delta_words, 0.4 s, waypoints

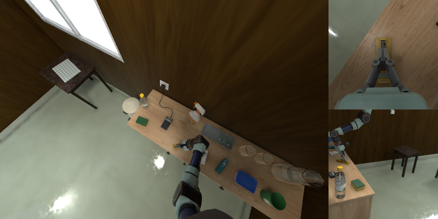R 117 909 42, -49 87 -6, -14 -1 99, 0. Base. Camera 1747, 0 93 36, 100 0 0

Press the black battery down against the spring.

R left 11 down 15 near 6 tipnear 1 tipleft 1
